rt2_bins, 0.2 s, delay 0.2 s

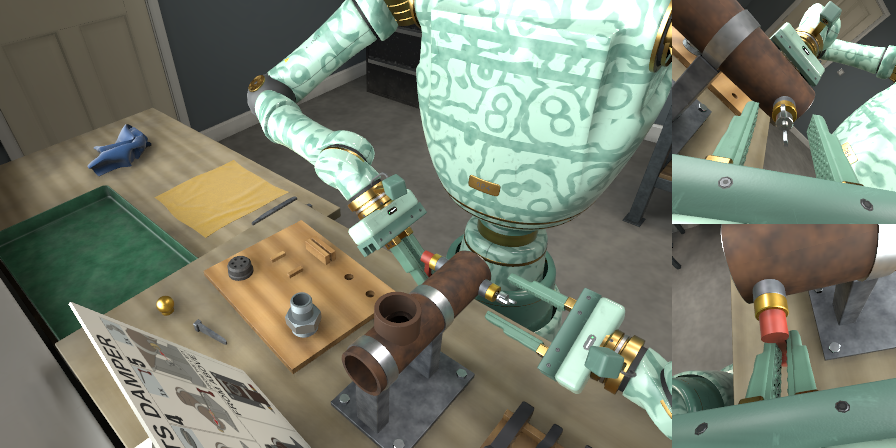R 384 32 94, 3 75 -66, 100 -4 0, 7. L 391 160 130, -5 -100 0, -82 4 58, 47. Base. Camera 847 306 609, -56 -55 -62, -67 74 -5

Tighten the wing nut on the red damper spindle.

0 128 128 128 128 128 128 254 128 129 128 128 133 128 254 128 128 128
